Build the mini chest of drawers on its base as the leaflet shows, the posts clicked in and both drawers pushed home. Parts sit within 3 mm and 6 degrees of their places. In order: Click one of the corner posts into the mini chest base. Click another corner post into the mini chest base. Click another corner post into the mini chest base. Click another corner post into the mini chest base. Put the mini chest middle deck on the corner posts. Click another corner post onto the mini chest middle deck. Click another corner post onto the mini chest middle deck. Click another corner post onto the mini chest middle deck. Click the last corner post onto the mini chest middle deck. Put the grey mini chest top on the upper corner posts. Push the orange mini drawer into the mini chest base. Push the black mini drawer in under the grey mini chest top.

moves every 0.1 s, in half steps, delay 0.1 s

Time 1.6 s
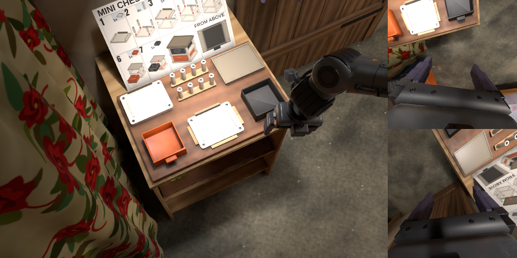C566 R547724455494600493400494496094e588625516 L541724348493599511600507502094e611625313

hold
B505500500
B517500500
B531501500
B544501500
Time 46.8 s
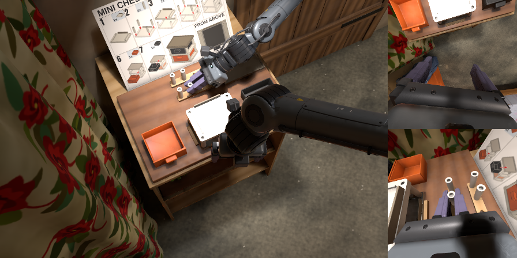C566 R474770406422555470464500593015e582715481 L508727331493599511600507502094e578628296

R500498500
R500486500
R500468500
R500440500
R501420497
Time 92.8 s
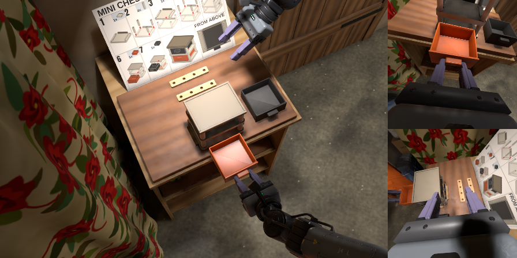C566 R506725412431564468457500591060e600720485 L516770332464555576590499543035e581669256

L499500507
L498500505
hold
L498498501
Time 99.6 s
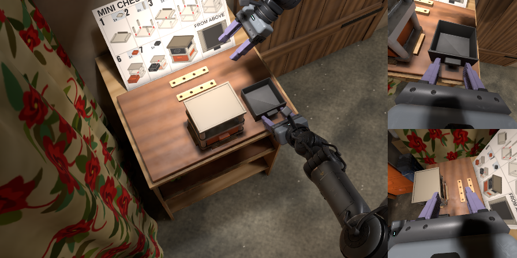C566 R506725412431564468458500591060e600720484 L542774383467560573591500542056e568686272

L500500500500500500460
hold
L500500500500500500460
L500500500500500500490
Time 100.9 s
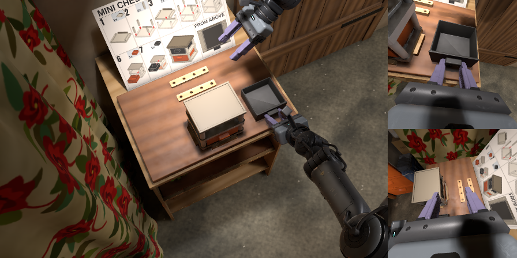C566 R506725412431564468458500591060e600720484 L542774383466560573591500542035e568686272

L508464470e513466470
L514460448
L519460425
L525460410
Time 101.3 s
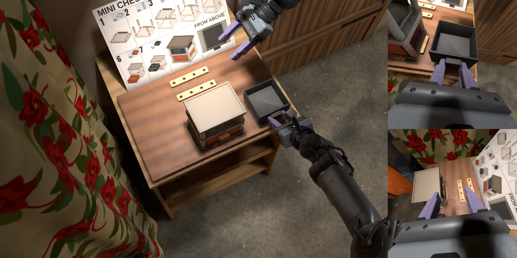C566 R506725412430564468457499591060e600720484 L544767376466560572591500542035e572679265

L526460405
L523460407500498500500
L505466415
L479474427
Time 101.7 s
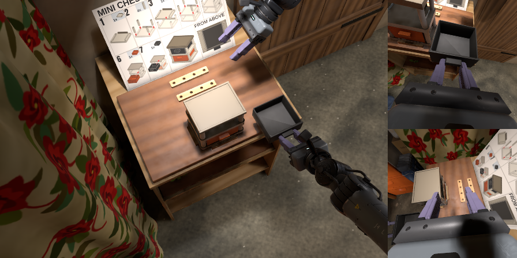C566 R506725412431564468457500590060e600720484 L550757353466561572590500543035e594663249

L445486439
L420494449
L407498454
L405498457
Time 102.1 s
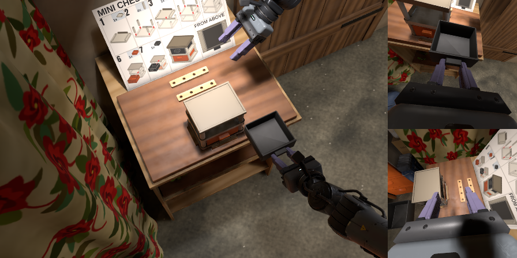C566 R506725412431564468458500591060e600720484 L539754341466560572590500543035e597659248

L415500468
L431500479e462504514
L452500493
L469498499
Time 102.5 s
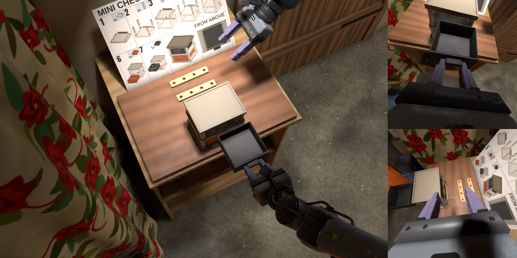C566 R506725412430564468458500591060e600720484 L521754334466560572590500543035e590660250

L488500502
L495500503
L498500504
hold
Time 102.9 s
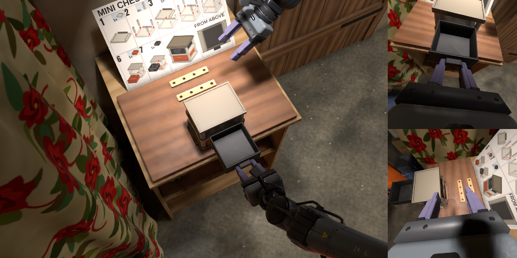C566 R506725412431564468458500591060e600720484 L516754334466560572590500543035e587660251

L499500503
hold
hold
hold
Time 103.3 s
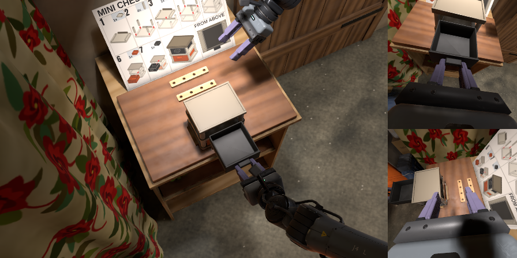C566 R506725412431564468458500591060e600720484 L516754334466560572590500543035e586661251

L496498509
L492498518
L490498524
L489498522
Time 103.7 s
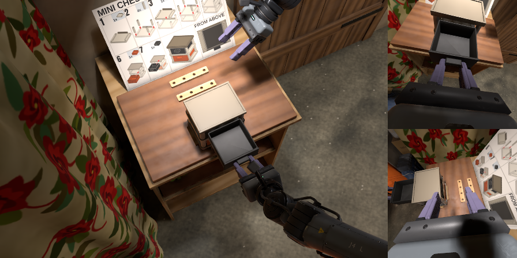C566 R506725412431564468458500591060e600720484 L515754338466560572590500543035e584661253

L489496525
L486496528
L484498532
L483502535
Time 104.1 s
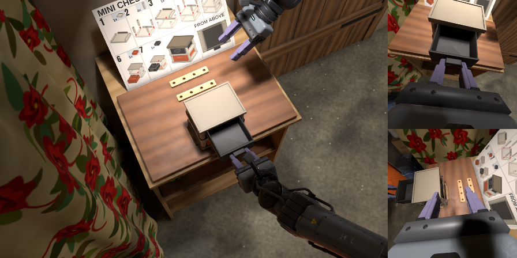C566 R506725412431564468458500591060e600720484 L512754344466560572590500543035e580663255

L481504543
L477504552
L473504554e456512532
L474502551e457510534
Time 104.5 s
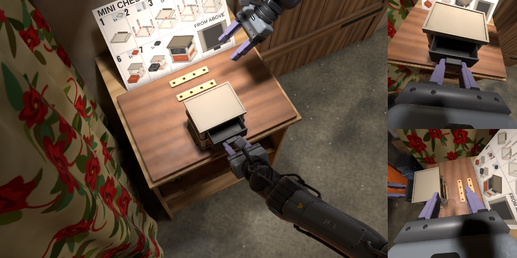C566 R506725412431564468458499591060e600720484 L507755355466560572590500543035e571666261

L480500539
L489500525
L492500518
L492500514
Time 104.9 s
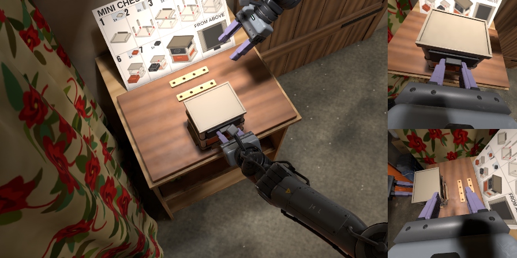C566 R506725412431564468458500591060e600720484 L504755361466560572590500543035e567667264

L495500507
hold
hold
L499500503500498500521
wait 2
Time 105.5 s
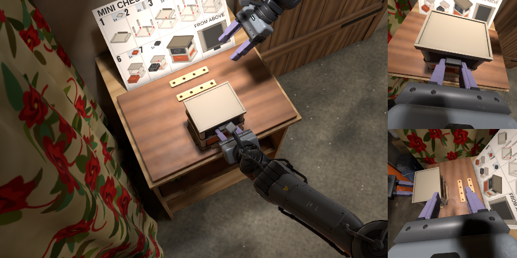C566 R506725412431564468458500591060e600720484 L503755362466560572590500543035e566667266

hold
hold
hold
hold
hold
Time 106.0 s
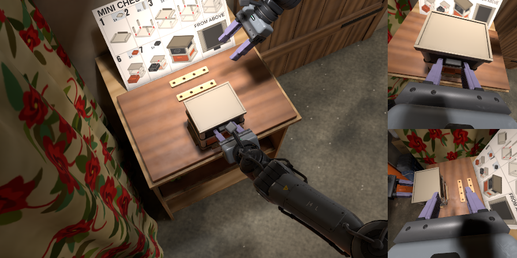C566 R506725412431564468458500591060e600720484 L503755362466560572590500543056e566667266

hold
hold
L507498487
L516492468
L527478441
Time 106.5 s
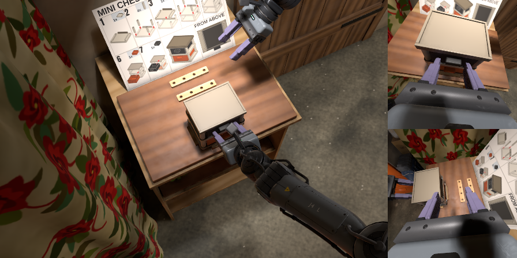C566 R506725412431564468458500591060e600720485 L504754359466560572590500543056e569666263

L534462426
L533450428
L528444443
L518454462
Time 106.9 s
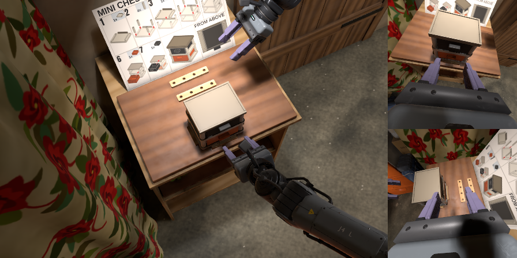C566 R506725412431564468457500590060e600720484 L511744344465560572590500544056e583659253

L511472478
L506488490
hold
hold
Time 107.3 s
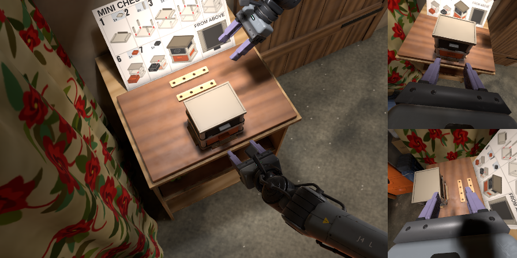C566 R506725412431564468458500591060e600720484 L513740341466560572590500543056e587657251

hold
hold
hold
hold
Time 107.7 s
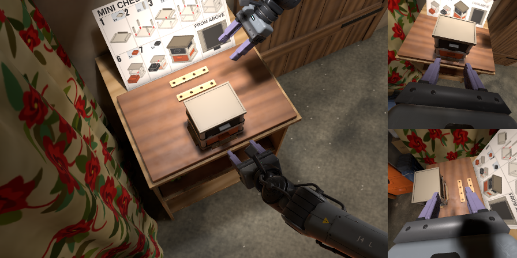C566 R506725412431564468458500591060e600720484 L513740341466560572590500543056e587657251

hold
hold
hold
hold
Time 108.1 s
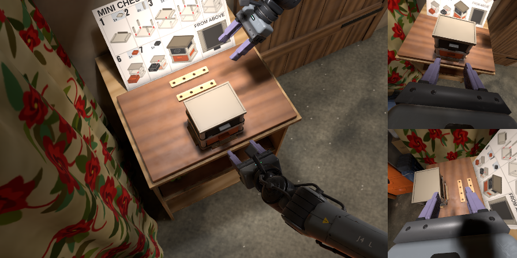C566 R506725412431564468458500591060e600720484 L513740341466560572590500543056e587657251

done
